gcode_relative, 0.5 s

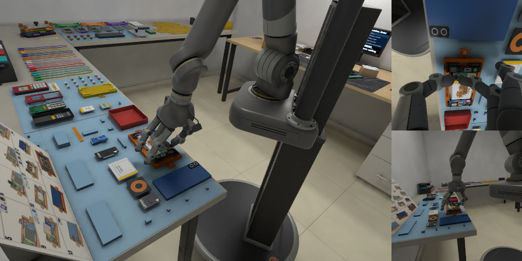R 310 301 46, 14 3 -99, 50 86 9, 7, tips 0 -17 158, 30 95 176, 0 13 160, -30 95 176. Base. Camera 47 863 534, 25 -79 -56, -92 -37 10

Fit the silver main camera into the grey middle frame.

G91 G1 X-3.9 Y-1.3 Z-10.1 A0.1 B0.2 C0.5 S0.0
